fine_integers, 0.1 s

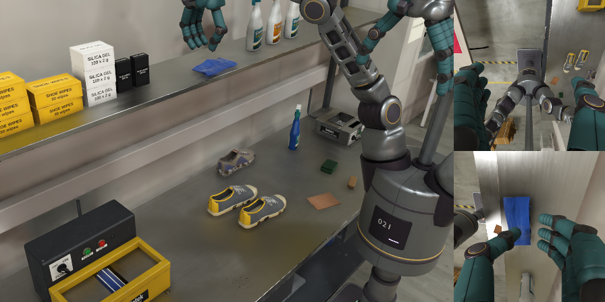R 372 -812 802, 0 2 -100, 8 -100 -2, 40, tips 0 -35 232, 37 33 234, 0 33 234, -37 33 234. L 453 -3 959, 0 0 -100, 0 -100 0, 202, tips 0 120 232, 37 -117 234, 0 -117 234, -37 -117 234. Camera 1593 406 1373, -64 -56 -53, -68 73 5
37196,-81176,80183,-31226,-1321,41,3988,0,-3488,23191,3685,3299,23444,0,3331,23440,-3685,3291,23444,45291,-309,95863,31412,0,16,20170,0,11956,23180,3685,-11689,23448,0,-11689,23448,-3685,-11689,23448

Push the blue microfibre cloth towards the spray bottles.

38441,-81445,78636,-30769,-1438,-4,3996,0,-3620,23177,3685,3258,23450,0,3299,23447,-3685,3249,23450,45364,-415,95848,31418,-5,-18,20170,0,11957,23179,3685,-11690,23448,0,-11690,23448,-3685,-11690,23448
